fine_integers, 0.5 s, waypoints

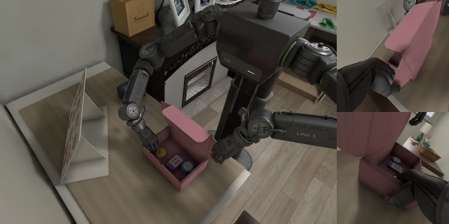R 505 -109 38, -21 0 -98, 0 100 0, 19, tips 13 24 104, 18 55 105, 3 55 105, -11 55 102, -23 57 92. L 415 166 194, -22 -5 -97, -88 43 18, 19, tips 13 -23 104, 17 -54 105, 3 -55 105, -11 -56 102, -24 -57 92. Base. Camera 828 316 824, -47 -49 -73, -74 68 2
50546,-10948,3766,19,-29278,0,1868,1262,2362,10443,1781,5521,10523,311,5459,10534,-1097,5517,10224,-2299,5669,9173,41535,16611,19373,15630,-24761,-1139,1893,1271,-2331,10435,1734,-5450,10506,344,-5518,10498,-1081,-5629,10199,-2360,-5714,9167,0,0,0

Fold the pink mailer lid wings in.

50500,-10898,2636,16,-29327,20,272,1268,3023,10442,1781,4567,10533,311,4505,10541,-1098,4464,10230,-2319,4705,9175,41912,16664,19374,14998,-25297,-752,375,1275,-3045,10428,1733,-4657,10505,344,-4697,10504,-1082,-4667,10204,-2351,-4754,9169,-4,9,-1
